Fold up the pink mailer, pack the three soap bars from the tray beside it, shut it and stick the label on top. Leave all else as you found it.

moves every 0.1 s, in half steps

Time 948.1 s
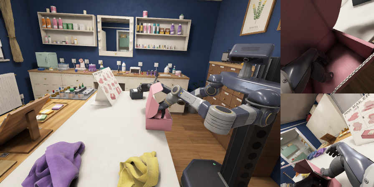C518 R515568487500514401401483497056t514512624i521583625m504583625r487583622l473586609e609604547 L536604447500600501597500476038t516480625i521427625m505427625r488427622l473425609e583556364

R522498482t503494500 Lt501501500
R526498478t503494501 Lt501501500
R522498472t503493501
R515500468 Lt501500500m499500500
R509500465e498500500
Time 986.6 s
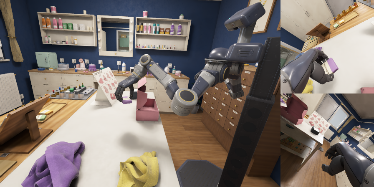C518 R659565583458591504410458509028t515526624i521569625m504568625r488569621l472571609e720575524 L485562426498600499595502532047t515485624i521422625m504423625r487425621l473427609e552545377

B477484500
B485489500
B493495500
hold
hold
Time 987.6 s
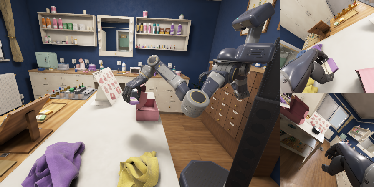C518 R667565582458591504410458509028t515526624i521569625m504568625r488569621l472571609e728575522 L493562424498600499595502532047t515485624i521422625m504423625r487425621l473427609e560545375

hold
L542492496512510497500
L584486498524518494500
L599484507526524496500
L597486523522530496500e550536479
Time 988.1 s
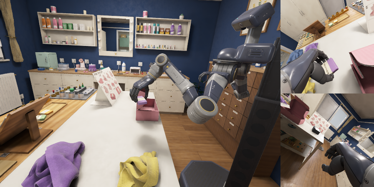C518 R667565581458591504410458509028t515526624i521569625m504568625r488569621l472571609e728575522 L507560426501599512598496521047t515485624i521422625m504423625r487425621l473427609e569552370

L592490538520532498500e543532488
L591494546518534500500e540536496
L587496554514532503500e529534505
L584500561510530503500e517528510
L577506569506528503500e502522518
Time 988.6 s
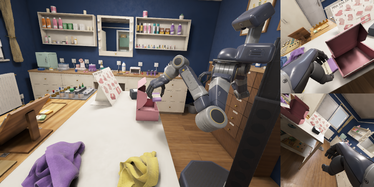C518 R667565582458591504410458509028t515526624i521569625m504568625r488569621l472571609e728575522 L531559439505597525600497491047t515485624i521422625m504423625r487425621l473427609e578560370

L565512578504526504500e484518526
L542524587500522504500e467510533
L518536589497520506500
L490546583493516507500
L464554572489514507500
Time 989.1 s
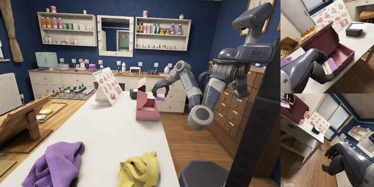C518 R667565582458591504410458509028t515526624i521569625m504568625r488569621l472571609e728575522 L539567462505597522596501472047t515485624i521422625m504423625r487425621l473427609e570563380

L447562559485514507500e465494533
L440568546483512508500e469490529
L439574532479510510500e474492526
L444578523477510510500e480498526
L463580511485506507500e501512514
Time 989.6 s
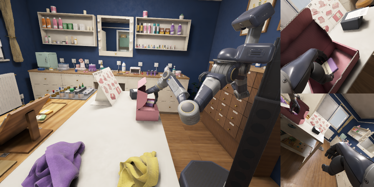C518 R667565582458591504410458509028t515526624i521569625m504568625r488569621l472571609e728575522 L524586474500600503592501460047t515485624i521422625m504423625r487425621l473427609e562562388

L482580502e522524500
L491566495
L495548494
L500530496
L500518498
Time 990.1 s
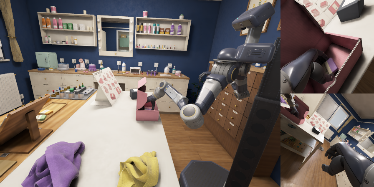C518 R667565582458591504410458509028t515526624i521569625m504568625r488569621l472571609e728575522 L521602474498600501591502460047t515485624i521422625m504423625r487425621l473427609e567567388

L500508500
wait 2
Lt500487498i499508499m501504499r501502500
Lt500495500i500503500m500501500r500501500
Lt500501500i500499500m500499500r500499500l500499500
Lt500502500i500498500m500498500r500498500l500497500
Lt500503500i500497500m500497500r500496500l500496500
Lt500504500i500496500m500496500r500495500l500495500
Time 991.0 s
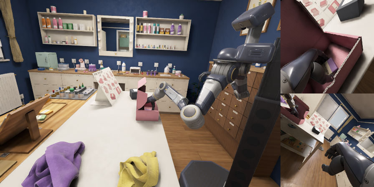C518 R667565582458591504410458509028t515526624i521569625m504568625r488569621l472571609e728575522 L521603474498600501592502460052t515488624i521420625m504421625r488423621l473424609e568568388

Lt500506500i500494500m500493500r500491500l500487500
Li500496500
Lt500502500l500493500
hold
L502494498
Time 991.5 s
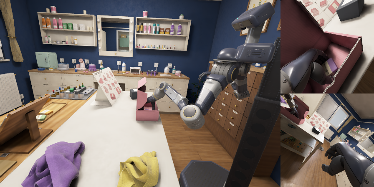C518 R667565582458591504410458509028t515526624i521569625m504568625r488569621l472571609e728575522 L521604474498600501592502460063t515493624i521414625m504414625r488414621l473412609e568568388

L502470498
L502442498e474476502
L506422499e464466505
L516412497e466466505
L539418486500500504500e483478493
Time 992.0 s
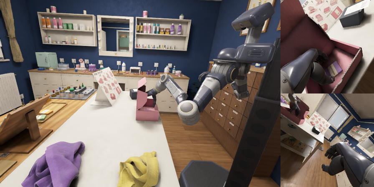C518 R667565582458591504410458509028t515526624i521569625m504568625r488569621l472571609e728575522 L522590474498600501592502460063t515492624i521414625m504414625r488414621l473412609e562562389

L562432470503500510500e504490480
L574450453503496510500e523502468
L577468439501490508500e533508465
L565480424499484506500e544510458
L546484411496478504500e552506451
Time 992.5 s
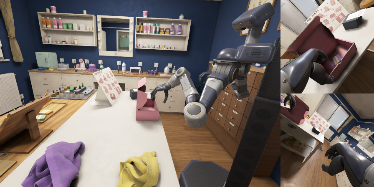C518 R667565582458591504410458509028t515526624i521569625m504568625r488569621l472571609e728575522 L540575461490599502593511466063t515492624i521414625m504414625r488414621l473412609e568562380

L513480404496476502500e554494449
L483476405496474500500
L456474412494472499500
L439474421492472497500
L427474430492472497500e485468485
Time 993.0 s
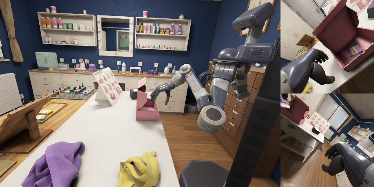C518 R667565582458591504410458509028t515526624i521569625m504568625r488569621l472571609e728575522 L536570439489599496599510487063t515492624i521414625m504414625r488414621l473412609e578559369

L420474437492470497500e473464488
L416474443492470497500e462460499
L413478448491470495500e457458508
L409482452489470493500e451456515
L407486454487470491500e448456521
